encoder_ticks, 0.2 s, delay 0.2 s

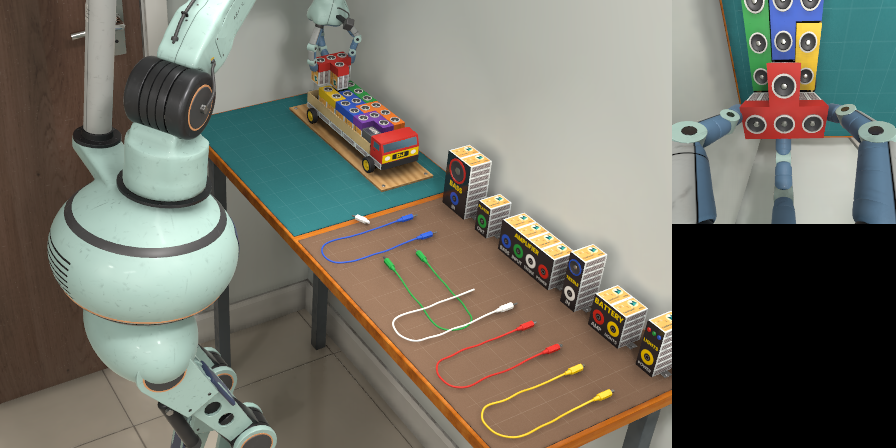R joints -36 46 66 -4 61 -111, 503 373 148, 1 1 -100, -86 51 0, 60, tips 0 -54 146, 48 27 146, -4 1 144. Torso joints 287. Base. Camera -560 -1417 1104, 44 70 -56, 86 -50 4
1639,2576,2804,1997,2738,779,60,0,-54,146,48,27,146,-4,1,144,287,0,0,2048

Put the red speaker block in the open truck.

1640,2580,2809,1997,2728,779,45,0,-42,146,34,14,144,1,-2,141,287,0,0,2048
